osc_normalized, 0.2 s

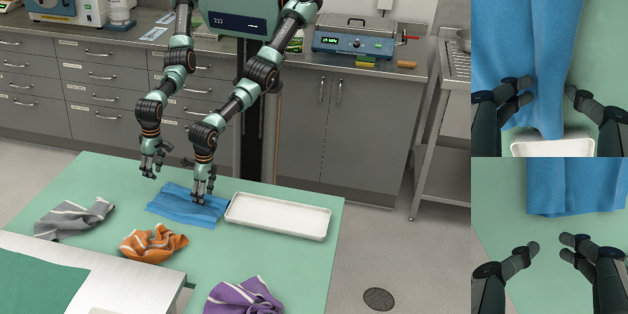R 599 -96 914, 0 -1 -100, 100 -2 0, 24, tips 0 -21 145, 12 20 146, -12 20 146. L 606 98 875, 0 0 -100, -100 3 0, 40, tips 0 29 145, 12 -28 146, -12 -28 146. Base. Camera 1762 703 1884, -77 -33 -55, -40 92 1

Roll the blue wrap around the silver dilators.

[0.000, 0.000, 0.000, 0.000, 0.000, 0.000, 0.61, 0.000, 0.000, 0.000, 0.000, 0.000, 0.000, 0.000, 0.000, 0.000, -0.007, 0.000, 0.064, 0.000, 0.000, 0.000, 0.36, 0.000, 0.000, 0.000, 0.000, 0.000, 0.000, 0.000, 0.000, 0.000, 0.000, 0.000, 0.000]
